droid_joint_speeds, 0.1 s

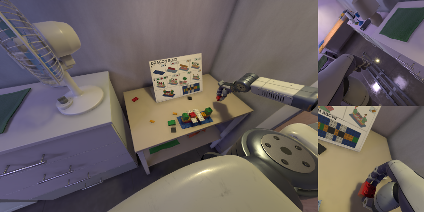R joints 83 109 -101 103 61 -42 45, 373 -655 106, 0 -1 -100, 81 -59 0, 26, tips 15 25 124, 24 66 125, 6 66 125, -10 43 56, -22 42 51. L joints -4 143 56 115 124 -115 112, 323 242 522, -5 4 -100, -45 -89 -2, 96, tips 15 12 123, 21 -106 124, 4 -106 125, -13 -107 122, -28 -104 102. Torso joints 631. Base. Head -29 48. Camera 119 -38 600, 58 -33 -74, -49 -87 0

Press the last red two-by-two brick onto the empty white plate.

[-0.11, 0.14, 0.12, 0.67, -0.20, -0.10, 0.10, 0.89, 0.000, 0.000, 0.000, 0.000, 0.000, 0.000, 0.000, 0.000, 0.000, 0.000, 0.000, 0.000, 0.000, 0.000, 0.000, -0.01, 0.00, 0.00, 0.00, 0.00, 0.00, 0.00, 0.00, 0.000, 0.000, 0.000, 0.000, 0.000, 0.000, 0.000, 0.000, 0.000, 0.000, 0.000, 0.000, 0.000, 0.000, 0.000, 0.000, 0.000, 0.000, 0.00, 0.00, 0.00]
